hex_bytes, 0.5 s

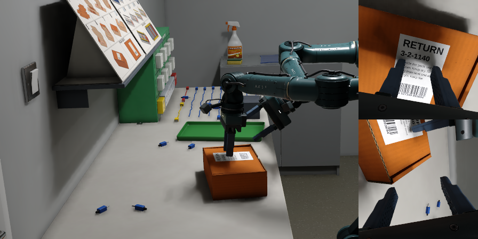R 197 540 1737, -85 53 -6, -53 -85 -4, 67. L 117 569 1625, -11 99 -1, -7 0 100, 40. Base. Camera 667, -2 28 96, 100 6 0

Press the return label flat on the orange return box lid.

53C99883D9A37F77F62096508027B0800800800A26800800800
